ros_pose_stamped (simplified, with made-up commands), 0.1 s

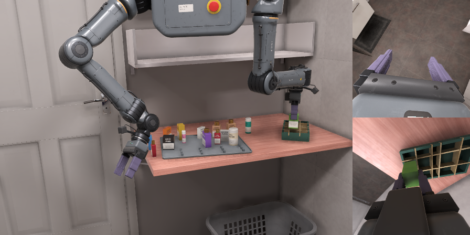R 355 -416 119, 0 1 -100, 98 -21 0, 36. L -204 270 53, -59 33 -74, 70 67 -26, 94. Base. Camera -1236 -111 536, 95 17 -25, 16 -99 -4
right_pose: {position: {x: 0.3546, y: -0.4158, z: 0.1194}, orientation: {x: -0.778, y: -0.629, z: -0.004, w: 0.002}}
right_gripper: {position: 0.0361}
left_pose: {position: {x: -0.2041, y: 0.2705, z: 0.0529}, orientation: {x: -0.407, y: -0.839, z: -0.023, w: 0.361}}
left_gripper: {position: 0.0940}
base: {forward: 0.0000, left: 0.0000, turn_left: 0.000}

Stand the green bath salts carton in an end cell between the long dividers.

right_pose: {position: {x: 0.3534, y: -0.4213, z: 0.1120}, orientation: {x: -0.776, y: -0.631, z: -0.002, w: -0.002}}
right_gripper: {position: 0.0341}
left_pose: {position: {x: -0.2041, y: 0.2708, z: 0.0530}, orientation: {x: -0.406, y: -0.839, z: -0.023, w: 0.362}}
